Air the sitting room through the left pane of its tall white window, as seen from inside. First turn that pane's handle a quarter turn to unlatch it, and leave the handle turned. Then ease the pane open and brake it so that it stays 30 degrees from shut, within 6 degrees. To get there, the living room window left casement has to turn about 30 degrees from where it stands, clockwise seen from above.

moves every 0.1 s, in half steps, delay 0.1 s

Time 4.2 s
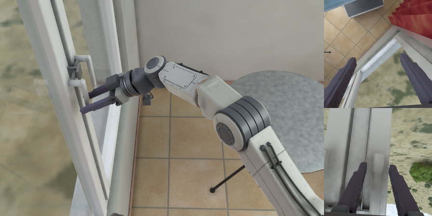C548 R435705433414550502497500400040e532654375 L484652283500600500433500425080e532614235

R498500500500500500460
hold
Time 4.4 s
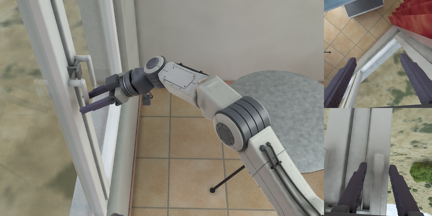C548 R435705433414550502497500400040e532654375 L484652283500600500433500425080e532614235

hold
hold
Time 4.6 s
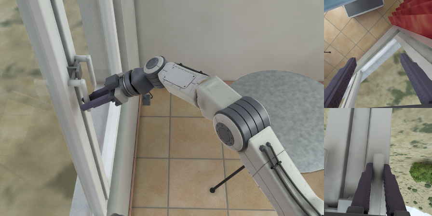C548 R435705433414550502497500400018e532654375 L484652283500600500433500425080e532614235

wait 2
R499500496494500501500
R500500490486500502500
R499498480471500502500
R499496469459500502500
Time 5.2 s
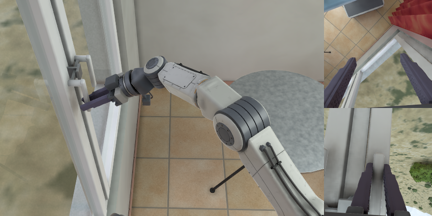C548 R435705433414550501497498400018e532655375 L484652283500600500433500425080e532614235

R499494464451500503500
R498492461447500502500
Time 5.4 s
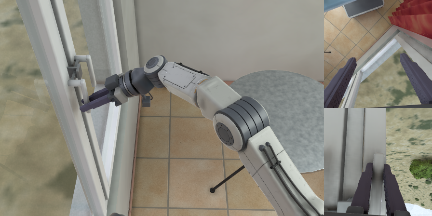C548 R435705431413550496497487401018e532656376 L484652283500600500433500425080e532614235

R498488459447500502500
R498486461447500502500
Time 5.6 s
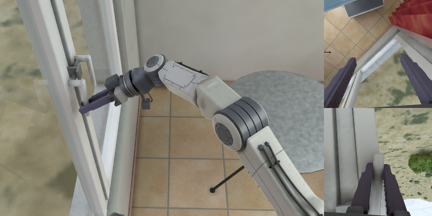C548 R435704428413549490497474404018e532657377 L484652283500600500433500425080e532614235

R498482461447500502500
R497480463447500502500
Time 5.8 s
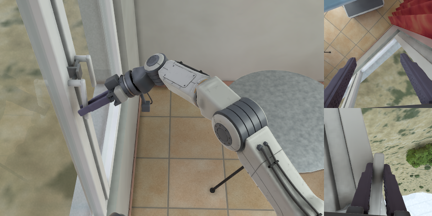C548 R435704426413547485497464407017e532658377 L484652283500600500433500425080e532614235

R499478464447500502500
R499476465447500502500
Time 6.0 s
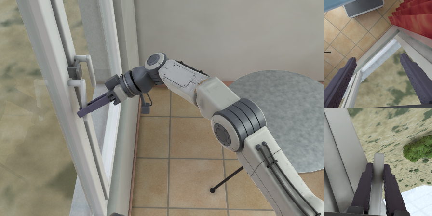C548 R435702422413543477497449414017e532660378 L484652283500600500433500425080e532614235

R499474467447500502500
R499470469447500502500
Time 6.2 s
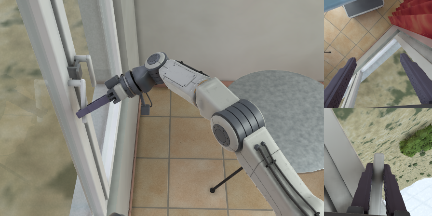C548 R435700420413540471497437422017e532662379 L484652283500600500433500425080e532614235

R498468471447500502500
R498468473447500502500
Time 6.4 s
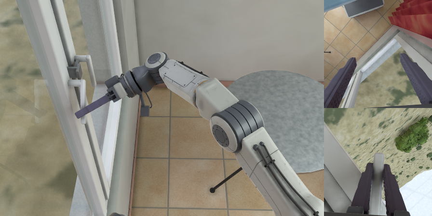C548 R435698418413535466498427431017e532664380 L484652283500600500433500425080e532614235

R498466475449500502500
R497464477449500502500
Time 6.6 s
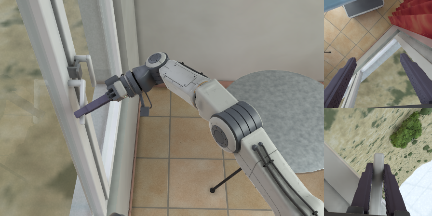C548 R435697416413531463498421439017e531664380 L484652283500600500433500425080e532614235

R499462480447500502500
R499460482447500502500
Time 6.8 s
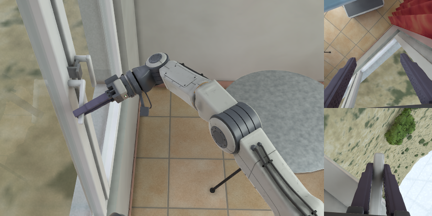C548 R434694414412524458498412453017e531667381 L484652283500600500433500425080e532614235

R498460484447500502500
R498460488449500502500
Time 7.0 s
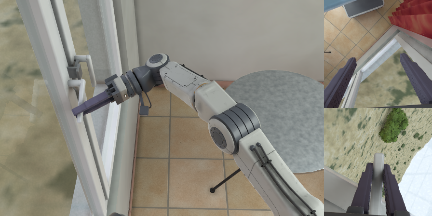C548 R434692413412519456498407463017e531667382 L484652283500600500433500425080e532614235

R500460490451500503500
R499464492455502503500
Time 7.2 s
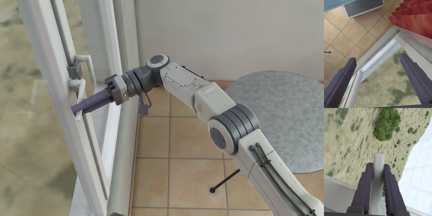C548 R434688412412511453499402479017e531669382 L484652283500600500433500425080e532614235

R499468494463502503500
R499476496473502502500
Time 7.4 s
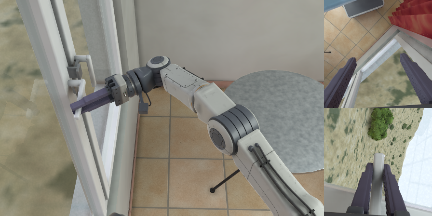C548 R434686412412505452499400490017e531669382 L484652283500600500433500425080e532614235

R498482498484500502500
hold
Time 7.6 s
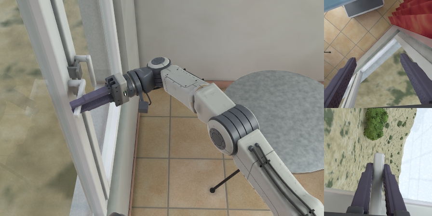C548 R434684412412502452499400497017e531669382 L484652283500600500433500425080e532614235

R498492498494500501500
R498492498
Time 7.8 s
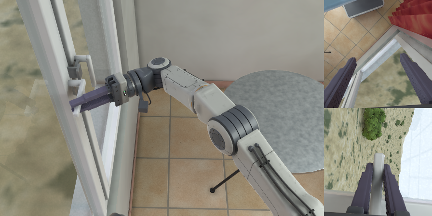C548 R434684412412501452499400498017e531670382 L484652283500600500433500425080e532614235

hold
hold
R509494497498502502500
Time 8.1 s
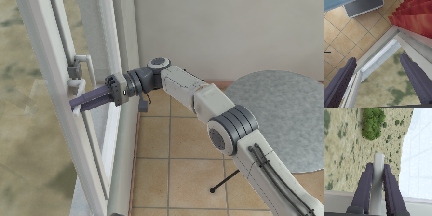C548 R434684412412501452499400499018e531670382 L484652283500600500433500425080e532614235

R521494497498506502500
R539494494498510502500
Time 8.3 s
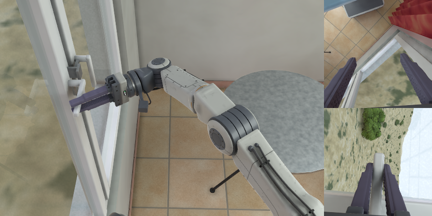C548 R435684412412501453500400499018e532668382 L483652283500600500433500425080e532614235

R558494491498512502500
R579496488500516500500
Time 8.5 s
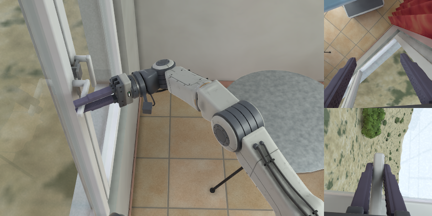C548 R439684411410500456500400499018e534661380 L484652283500600500433500425080e532614235

R598496482500518500500
R609496478500520500500
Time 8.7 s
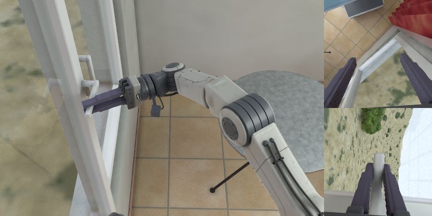C548 R444684411409500459500400499018e536657379 L483652283500600500433500425080e532614235

R611494474500520500500
R610494470500520500500
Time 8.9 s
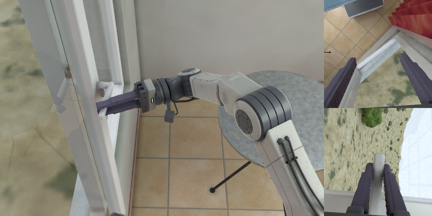C548 R456684409405500467500400499018e545644374 L484652283500600500433500425080e532614235

R608494466500518500500
R609494462500518500500
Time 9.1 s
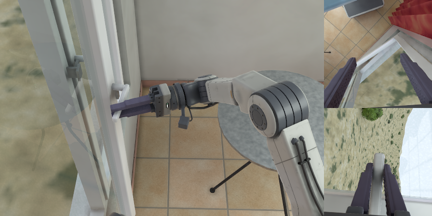C548 R465684406404500474500400499018e550638371 L484652283500600500433500425080e532614235

R607494460500518500500
R606494455500518500500
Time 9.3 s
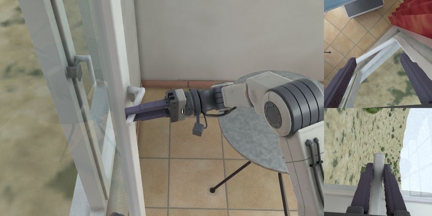C548 R474684403402501480500400499018e556633367 L484652283500600500433500425080e532614235

R604494453500518500500
R601494449500518500500
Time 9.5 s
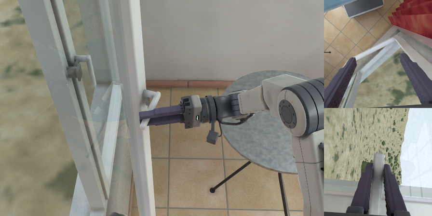C548 R480684401401501485500400499018e558630364 L484652283500600500433500425080e532614235

R599494446500516500500
R589494449500514500500
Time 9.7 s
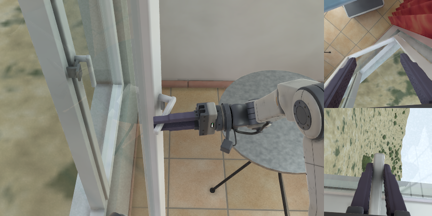C548 R489684397400501491499400499018e563626360 L484652283500600500433500425080e532614235

R578494451500512500500
R563494457500510500500
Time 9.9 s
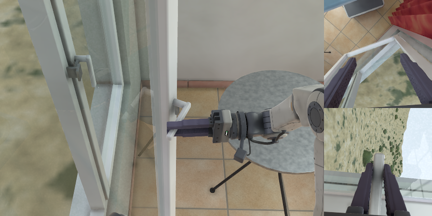C548 R498684392400501498499400499018e569622353 L484652283500600500433500425080e532614235

R552494463500508500500
R537494471500504500500
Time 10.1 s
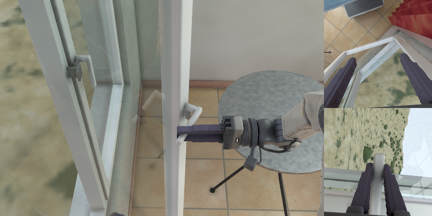C548 R502684390400501501499400499018e570621352 L484652283500600500433500425080e532614235

R526494478500502500500
hold
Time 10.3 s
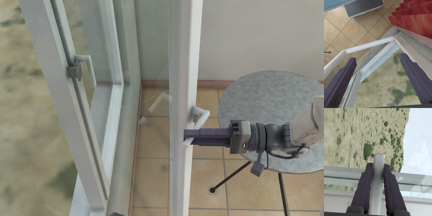C548 R505684388400501504499400499018e572620348 L484652283500600500433500425080e532614235

R505494491
hold
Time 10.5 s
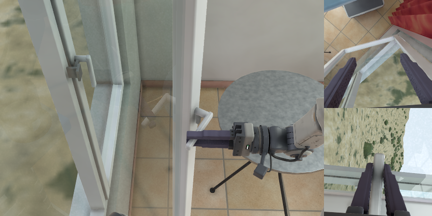C548 R506684387400501504499400499018e573619348 L484652283500600500433500425080e532614235

hold
R500496498500500500500
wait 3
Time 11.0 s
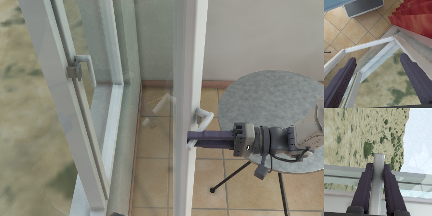C548 R506684387400501505499400499018e573619348 L484652283500600500433500425080e532614235

R500496498
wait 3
R498496500500500500526
R498500500
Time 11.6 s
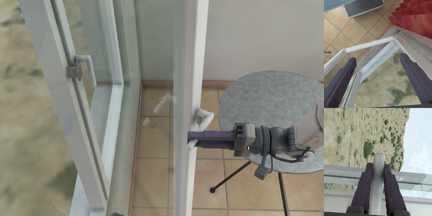C548 R506683387400500505499400499030e573619347 L484652283500600500433500425080e532614235

hold
R500504502
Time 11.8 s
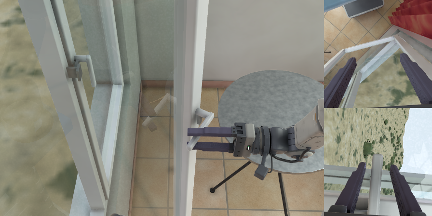C548 R506683387400501505499400499044e573619347 L484652283500600500433500425080e532614235

R502502500500500500536
R510498500500496500500
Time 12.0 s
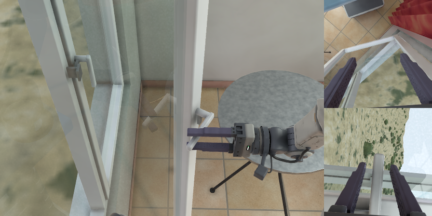C548 R506684387400501505499400499074e573619347 L484652283500600500433500425080e532614235

R525498498
R551496498
